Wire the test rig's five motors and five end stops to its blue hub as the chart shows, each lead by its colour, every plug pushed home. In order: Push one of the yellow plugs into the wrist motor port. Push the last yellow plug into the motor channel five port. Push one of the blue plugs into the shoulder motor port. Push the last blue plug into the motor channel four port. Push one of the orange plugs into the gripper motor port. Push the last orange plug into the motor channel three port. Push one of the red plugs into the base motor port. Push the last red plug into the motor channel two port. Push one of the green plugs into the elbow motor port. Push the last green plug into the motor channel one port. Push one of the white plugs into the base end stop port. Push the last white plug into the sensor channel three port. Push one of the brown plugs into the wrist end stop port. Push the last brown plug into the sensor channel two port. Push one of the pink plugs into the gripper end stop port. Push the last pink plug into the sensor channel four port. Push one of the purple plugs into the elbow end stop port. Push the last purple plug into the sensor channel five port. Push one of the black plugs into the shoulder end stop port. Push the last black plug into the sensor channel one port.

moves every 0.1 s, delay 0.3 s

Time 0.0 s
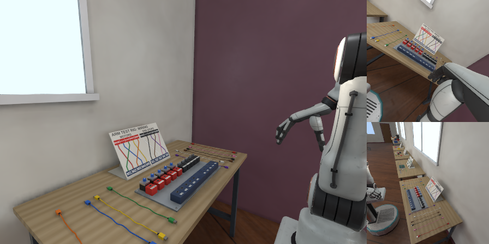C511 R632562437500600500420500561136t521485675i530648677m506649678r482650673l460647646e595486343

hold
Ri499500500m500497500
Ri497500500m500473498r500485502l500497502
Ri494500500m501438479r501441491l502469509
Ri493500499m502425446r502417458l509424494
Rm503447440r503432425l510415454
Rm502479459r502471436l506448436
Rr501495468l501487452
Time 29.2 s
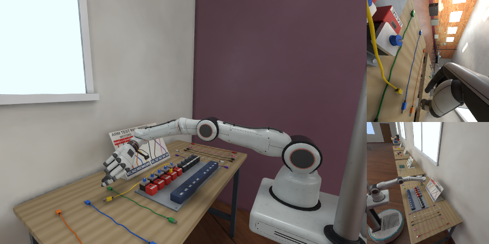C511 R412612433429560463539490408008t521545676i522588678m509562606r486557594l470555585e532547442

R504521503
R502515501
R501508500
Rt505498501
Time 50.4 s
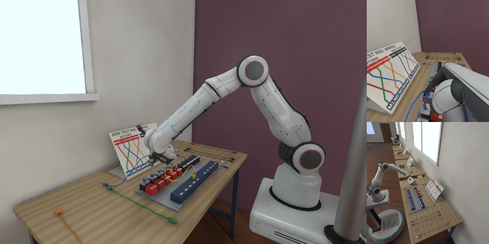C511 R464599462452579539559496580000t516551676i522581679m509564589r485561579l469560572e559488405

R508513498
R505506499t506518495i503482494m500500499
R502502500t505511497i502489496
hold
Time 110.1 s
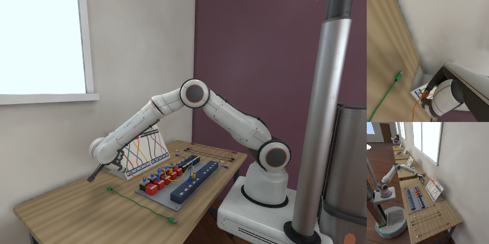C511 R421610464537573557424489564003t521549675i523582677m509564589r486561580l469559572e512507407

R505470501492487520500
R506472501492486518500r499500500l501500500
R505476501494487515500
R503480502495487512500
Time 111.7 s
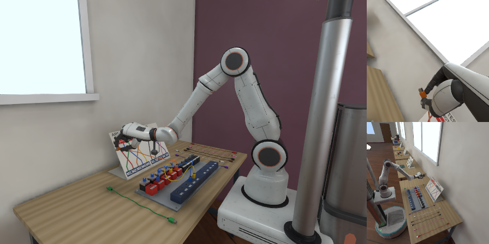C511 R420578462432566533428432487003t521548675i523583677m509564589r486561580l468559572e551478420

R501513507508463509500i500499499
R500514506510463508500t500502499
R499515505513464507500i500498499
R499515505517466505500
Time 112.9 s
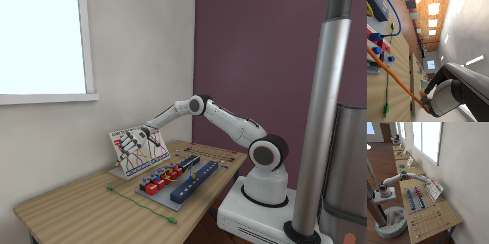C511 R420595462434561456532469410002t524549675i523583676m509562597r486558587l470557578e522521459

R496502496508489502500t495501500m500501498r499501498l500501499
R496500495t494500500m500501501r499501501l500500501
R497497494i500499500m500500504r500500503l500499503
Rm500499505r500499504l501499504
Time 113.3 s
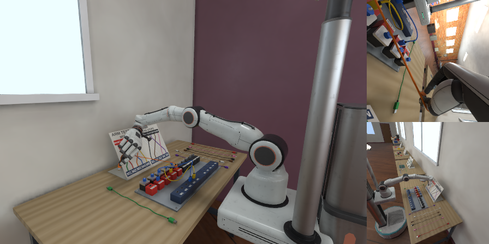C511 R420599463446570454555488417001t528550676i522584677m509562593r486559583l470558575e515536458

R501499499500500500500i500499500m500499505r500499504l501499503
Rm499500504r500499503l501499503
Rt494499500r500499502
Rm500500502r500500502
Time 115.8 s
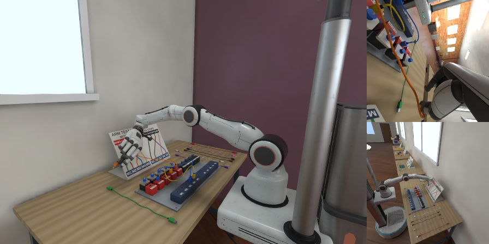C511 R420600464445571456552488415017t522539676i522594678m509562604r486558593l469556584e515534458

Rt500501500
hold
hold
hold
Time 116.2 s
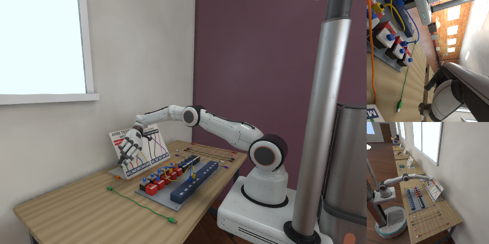C511 R420600464445571456553488416025t521533676i522598678m509562605r486557594l469556584e515535458

hold
R501499499
hold
hold
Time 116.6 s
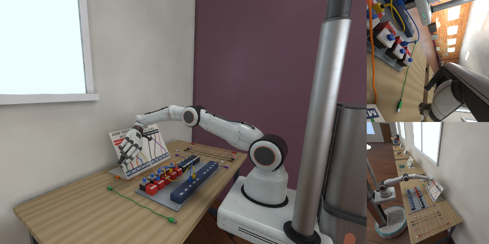C511 R420600464445571456553488416024t521534676i522598678m509562605r486557594l469556584e515535458

Rt500502500i502497499m499497499r500497499l501498499
R502499499t500505500i502497500m499499497r499500497l500500497
Rt501505501r499500497l500500497
Rt501506500i502497500m500499497r500500497l500500497
Rt501507500i502497500m500500497r500500497
Ri502497500m500500497r500500497
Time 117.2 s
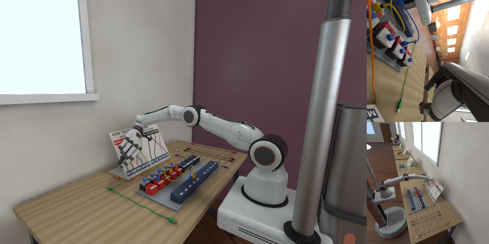C511 R420600464445571456553488416020t521536676i524596677m508560604r486555593l470555583e515534458

Ri501497500m500500497r500500497l501499498
Ri502497500m500500497
Rm500500497r500499498
Rm500500497r500499498l501500498
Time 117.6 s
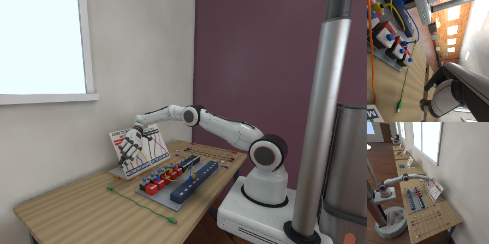C511 R420600464445571456553488416010t523544677i526592678m508560600r486555588l469555580e515534458

Ri502500500m500499497r500499498
Rr500499498l501500499
Rt499500500i496502500m501502510r500503508l500501507
Ri492501500
Rt499500500
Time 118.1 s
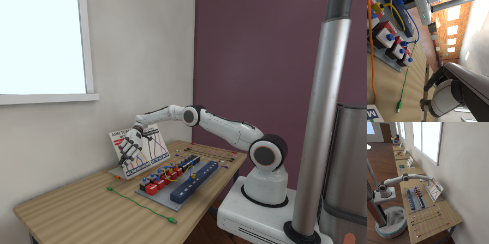C511 R420600464445571456553488416008t523545677i528590678m508560595r486554586l470554577e515534458

Ri497498500
Rt499501500i499500500
Rt500505499i500496499m500500499r500500499l501501499
Rt499500500i500498500m500500501r500500501l501500501
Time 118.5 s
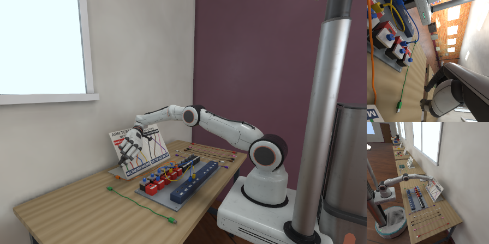C511 R420600464445571456553488416010t522545677i522592678m509562605r486557593l470555584e515534458

Rt500502500i500498500m499500500r499500500l501500500
Rt501505499i501495499m500500498r500501498l500500498
Rt500499500i500499500m500500501r500501500l500501500
Rt500496501m500500501r500500501l500500501
R500498499499501500500t500492501i499505501
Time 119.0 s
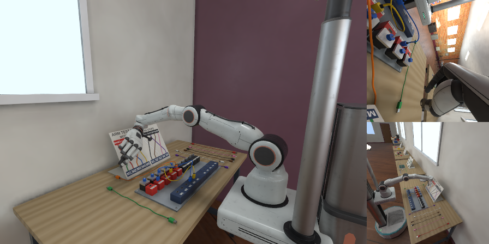C511 R420600464445571456553488416006t521547676i522589678m509562605r486557593l470555584e515534458

R498494494495508500500t500489500i499509500
R497491489491515499500t500489500i500511500m499500500
R499488491487521498500
R501489496484526498500t500496500
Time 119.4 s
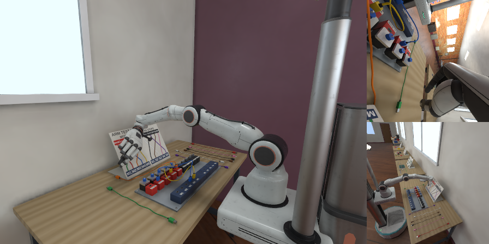C511 R420600464445571456552488416009t521545677i522588678m509562605r486557594l470555584e515534458

R503489498482529498500
R503489498481531498500
R503488498480532498500i499500500m501500500
R502487497480535498500
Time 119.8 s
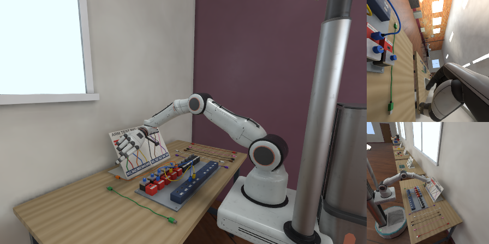C511 R418596461434564461525470408024t521534677i522599678m508562605r486557594l470555585e522520457

R501486496480536497500
R500486495483538495500
R498487495487539493500
R498488494491538491500
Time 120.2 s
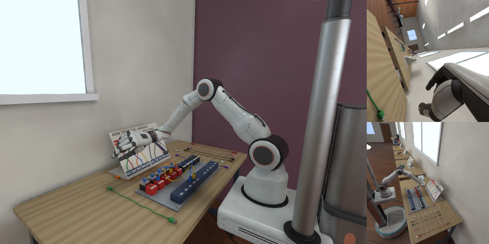C511 R418591461421557480480444420025t521533677i522599678m509562605r486557594l470555585e532503452

R498490495493535489500
R498491496494532489500
R498492497494527490500
R498494498493523491500
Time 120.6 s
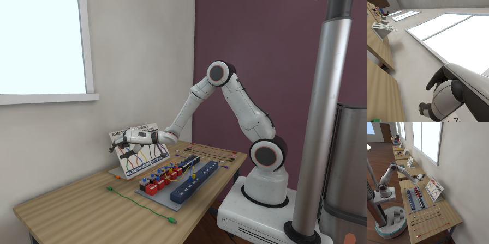C511 R416586461426565515435434462026t521533677i522599678m509562605r486557594l470555585e541487435

R497494499492520492500
R497494499492519493500
R498496499492516494500
R497498500492514495500
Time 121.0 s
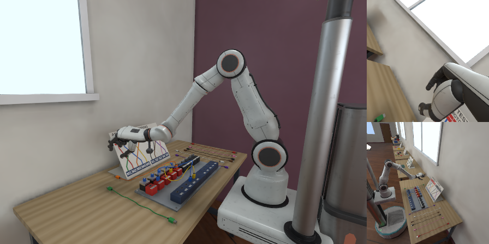C511 R416585462445578531418443499026t521533677i522599678m509562605r486557594l470555585e547480421

R497499501493514495500
R497501500495513496500
R497502499496512496500
R497505500498511496500
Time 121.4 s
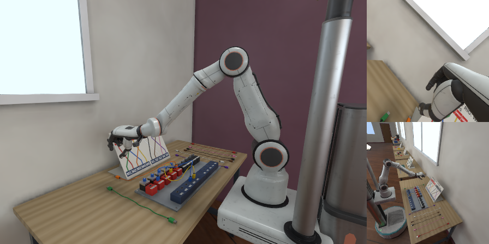C511 R415584462459586531416451525026t521533677i522599678m509562605r486557594l470555585e548479417

R496506499502511495500
R496508499505511493500
R496510499506511491500
R495513499508511488500
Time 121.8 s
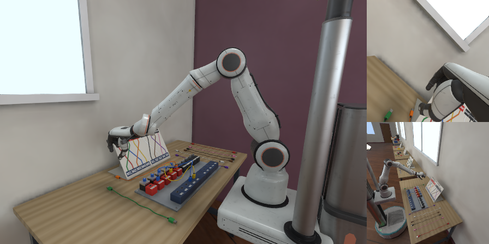C511 R414587462470590532420458543026t521533677i522599678m509562605r486557594l470555585e545480415

R494515498510511485500
R494516498511512484500
R494519499509512482500
R495522500506511480500
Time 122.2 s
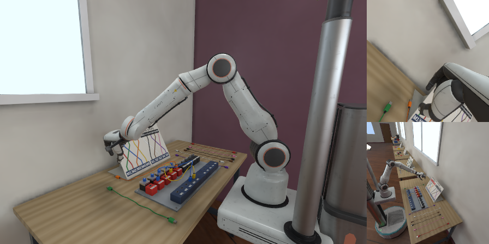C511 R413592462490590543422467552026t521533677i522599678m509562605r486557594l470555585e535485412

R494524500505510478500
R494524500504510479500
R495522500503509482500
R498516501502506487500
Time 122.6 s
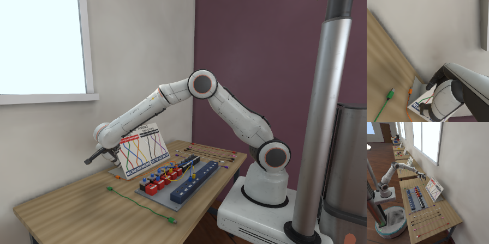C511 R412599462519585550424481562026t521533677i522599678m509562605r486557594l470555585e518499409

R500507501501503494500
hold
hold
hold
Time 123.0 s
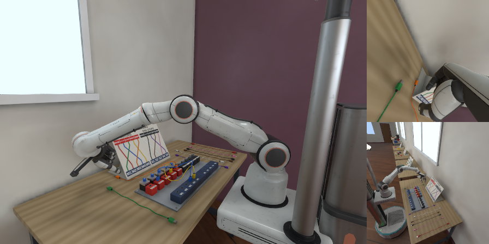C511 R411609462547574548430499571026t521533677i522599678m509562605r486557594l470555585e503520408

hold
hold
R501499501
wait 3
R495506509
R488514518499500501500
R483523527498501501500
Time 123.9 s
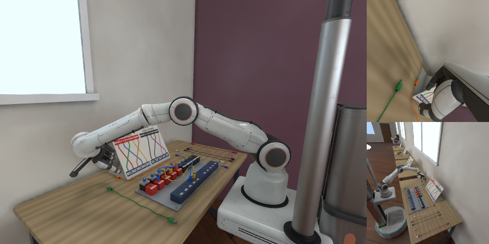C511 R411609462549573548430500572026t521533677i522599678m509562605r486557594l470555585e503522408

R481525530498501502500
R486524530
R491520528
R495516524
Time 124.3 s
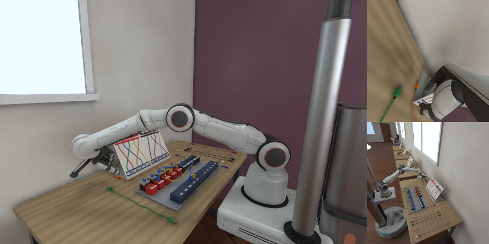C511 R406615469549574546431501572026t521533677i522599678m509562605r486557594l470555585e499531412

R497516519
R499513512
R501511506
R501510502
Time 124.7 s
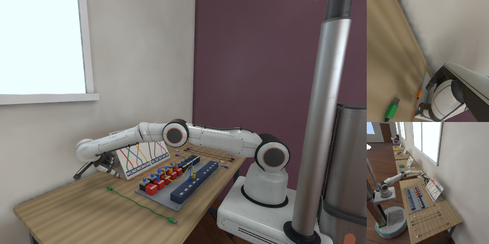C511 R402624481549575545431501573026t521533677i522599678m509562605r486557594l470555585e496547418

R502510502
R502506502
hold
hold
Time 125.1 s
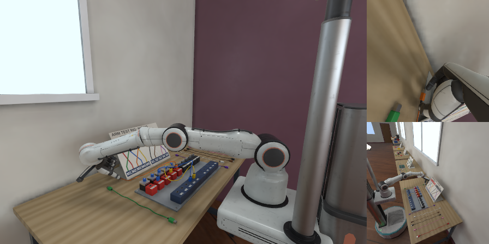C511 R401630484548575545431501572026t521533677i522599678m509562605r486557594l470555585e496551419

hold
R501501500t501503500i500498500
R502502500t500505500i500495500
R502502500
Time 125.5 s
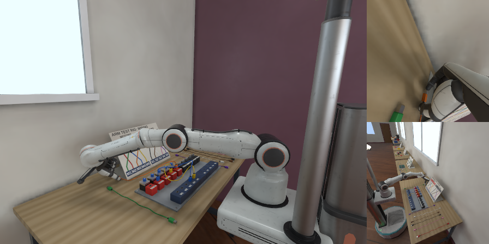C511 R402632484548575545431500572026t521533677i522599678m509562605r486557594l470555585e496552420

Rt501505500i500494500
Rt501505500i500494500
Ri500493500
Rt502505500i501492500
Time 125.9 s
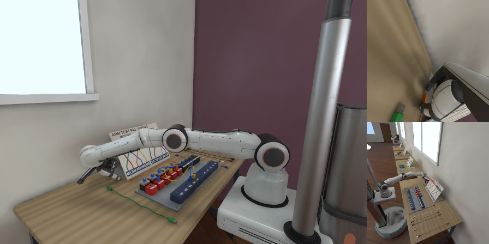C511 R402632484548575546431500572021t520536677i521597678m509562605r486557594l470555585e495552419

Rt502504499i501494498
Rt502506498i502492497m500500497r500500497l501501497
Ri501494498m500500496r500500496l501500496
Rt502506499i501495499m500500495r500500496l501500496
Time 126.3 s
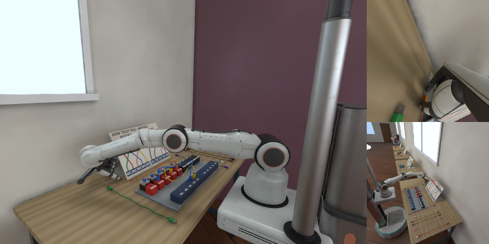C511 R401632484548575546431500572016t520540677i521594679m509562605r486557594l470555585e495552419

Rm500500496r500501496l500501497
Rt501503500m500500496
R503501499r500501497l500501498
R506500491
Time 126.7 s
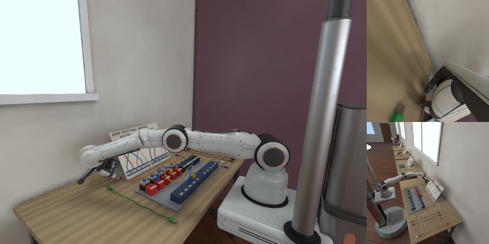C511 R401632485548575546431500572009t521544675i522588677m509562602r486557590l470556581e495552419

R511498481
R518498477t501503499i500495499m499500499
R523498478t501504499i500495499m500501498r500501498l501500499
R525498481m500501497l500501498
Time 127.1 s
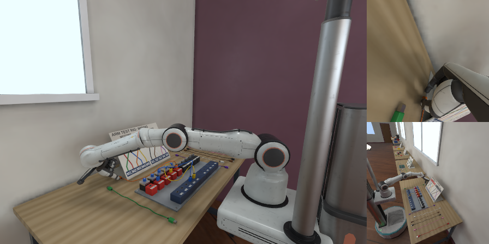C511 R402632483548575546431500572007t521546676i522588677m510562598r486558586l469557578e496550419

R526498481t500503500i500497500r499501498
R525498482t500503499i500496499m500500498r499501498l500501498
R523499483t500503499m500500498r500501498
R519500484t500504499i501495499r500501498
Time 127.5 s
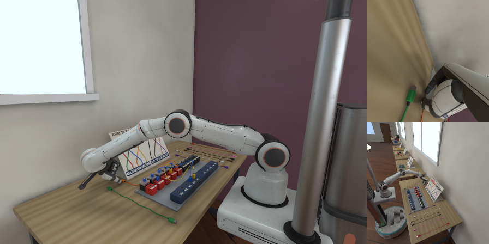C511 R410632473547575546431499572002t522549675i523583676m509563595r486559585l470558577e498534414

R514501488m500501498r500501498l501500499
R508500494t500500501i500499500
R504500498
Rt500499500m500500501
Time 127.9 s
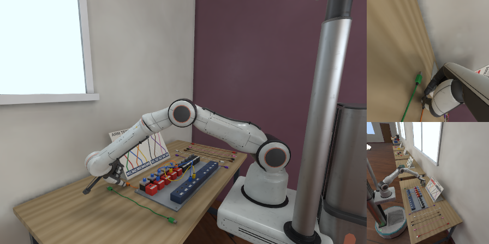C511 R419632465547576546430499572000t522553674i523580676m510563593r486560582l469559575e502524410

Rt500503499i500497499m499500500
Ri500496499
Rt500498501i500501501m500499502r500499502l501499502
R501499500t500487502i499512502m500500503r500500505l501498505
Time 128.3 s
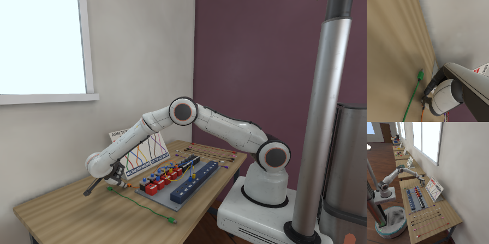C511 R421632463547575546431500572000t522554674i523579676m510564591r486560581l470559574e502522410

R501498500t499480502i498519502m500500508r500498510l501496506
Rt499484502i498520502m500499506r500498509l500498507
Ri499514501m500500504l500499505
R501498501500501500500i499505500m500500503r500500503
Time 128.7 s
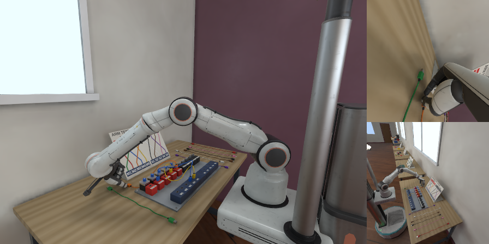C511 R421632463548575545431500572000t522551675i523580676m509563593r486559584l470557576e502523410

R502498502500505500500m500500503r500500501l500501502
R503498504500510500500i500498500m500500503
R504499505500513500500i500497500m499500503
R506499505500515500500m499500503
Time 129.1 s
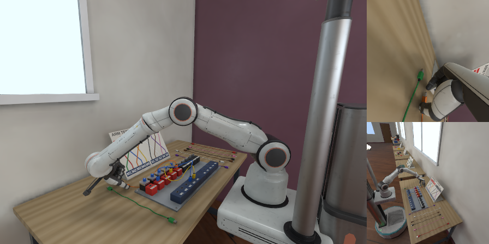C511 R421632463548575545431500573025t521535677i522600678m509563600r486557593l470555583e502523410

R509499503500515500500
R510498502500513500500m500500502
R509499501500510500500
R506499501501506499500
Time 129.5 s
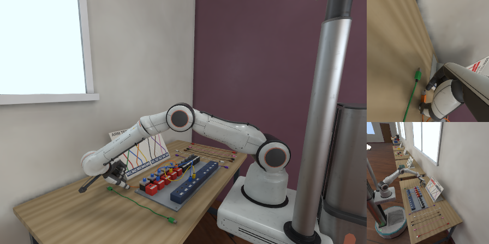C511 R423632464555575535446500584024t521535677i521599678m509562604r486557594l469556585e500530411

R504499501
R502498500500501499500
hold
hold
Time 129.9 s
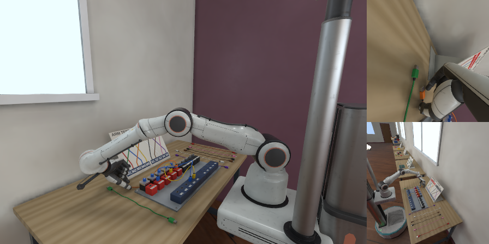C511 R426632464560576527459500591024t521535677i521599678m509562605r486557594l469556585e498534412

hold
hold
hold
R498499497t501502500
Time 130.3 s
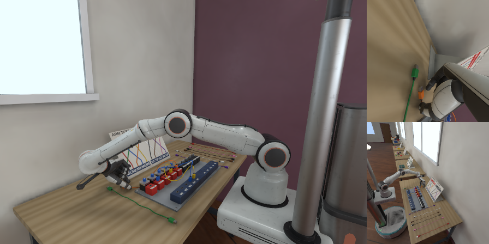C511 R427631464561575526460500592024t521535677i521599678m509562605r486557594l469556585e498535412

R495500494t501506500i500495500
R494500493t500506500
R495500493t500505500i500495500
R496500495t500505500i500495500
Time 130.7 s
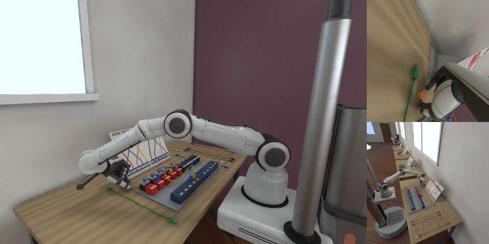C511 R427631464561575526460500592024t521535677i521599678m509562605r486557594l469556585e498536412

R498499497t500504500i500495500
Rt501505500i500494500
R501499499t500505500i500494500
Rt500505500i500494500
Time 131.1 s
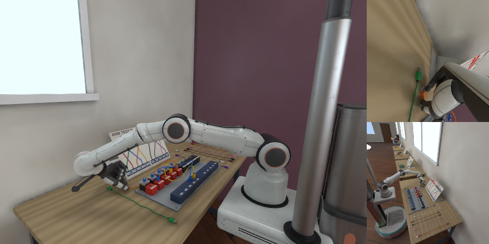C511 R423632461561575527460500592014t521542677i522593678m509562605r486557594l469556585e497540411

Rt500505500i500494500
Rt501501500i501494500
Rt501505498i501494498m500500499r500500499l501500499
Rt501511496i502490496m500500495r500500496l501500496
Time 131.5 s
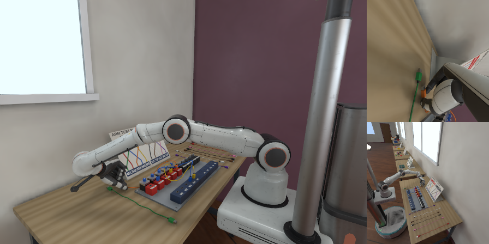C511 R423632460561575526460500592004t521548677i522586679m509562606r486557594l469556585e496540410

Rt501518494i502486494
R501499501i502486495m500500495r500500496l501501496
R499499502t502516495i503485495m500500496r500500496l501501496
R496498503m500500496r500500496
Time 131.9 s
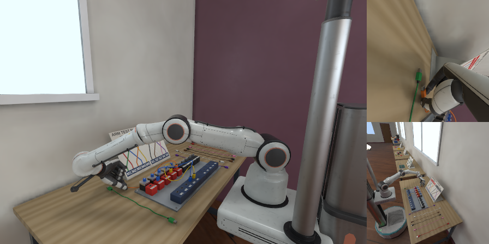C511 R423632460561575527460500592002t521549677i523583678m509562604r486557592l470556583e496540410

R495497504t502516495i502485495m500500496r500501496l500501497
R496498504t502517495i502484495m500500496r500501496l500501497
R497499503m500500496r499501496l500501497
Rm500500496r499501496l500501497
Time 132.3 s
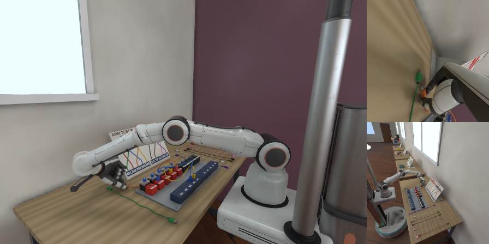C511 R422632461561575526460500592001t521550676i523583678m509563598r486557587l470557578e496542411

Rm500500496l500501497
hold
Ri502484494m500501497r500502499
hold
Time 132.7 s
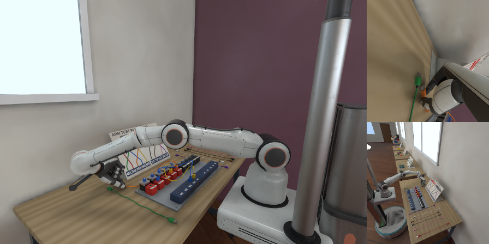C511 R420631462561575526460500592001t521551676i523583678m509563593r486558582l469558574e495545411

Rt502512496i502488496
Rt501504499i501496499m500499501r500499500
Rt500499500i500501500
Rt500499500i500502500
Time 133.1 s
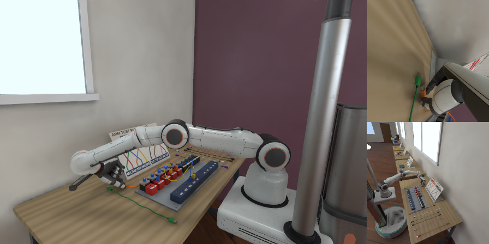C511 R420631462561575526460500592001t521551676i522582678m509564589r486560580l469559572e496545411

Rt500499500i500502500
Rt500498500i500502500
Rt500495500i499505500m500500503r500499502l500499502
Rt501489500i499510500m500497505
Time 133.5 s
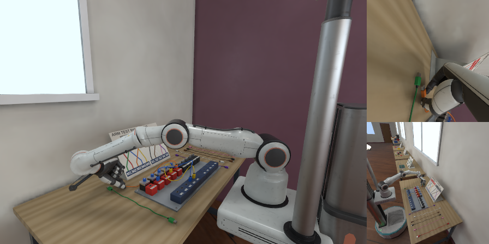C511 R420631462561575526460500592004t521549676i523584678m509563590r486559580l469559572e496545411

Rt501490500i499510500m500499510r500499508l501498507
Rt500493500m500501507l501498505
Rm500500504r500499505l500499503
Rt500499500m500500503r500500503l501498504
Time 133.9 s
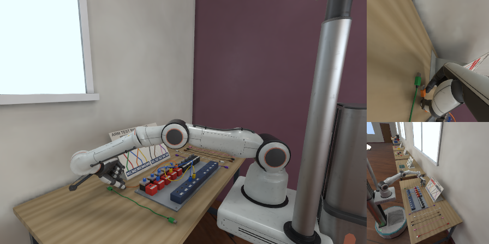C511 R420631462561575527460500592012t521543676i522590678m509562593r486558582l469558574e496545411

Rm499499504r500500503
Rr500500503l501499503
Rm500501503r500500503l500500502
Rm500501502
